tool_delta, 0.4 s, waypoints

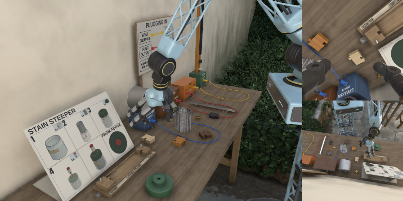R 13 515 966, -7 97 24, -97 -1 -23, 75, tips 0 -50 176, 30 124 157, 0 48 178, -30 124 157. Camera 690, -1 40 92, 100 3 0

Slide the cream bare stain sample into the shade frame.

R489509526501510441501t500500500i500500500m500500500r500500500
